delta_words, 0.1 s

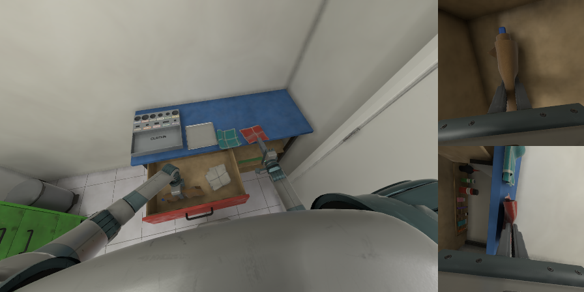R 246 788 529, -21 14 97, -3 -99 13, 4. L -231 979 248, 4 98 -19, -21 19 96, 17. Base. Head -12 58. Camera 1607, 0 85 53, 100 0 0

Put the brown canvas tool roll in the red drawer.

R right 0 close 2 L right 5 up 1 near 11 tipnear 5 tipright 1 close 9 B500500500
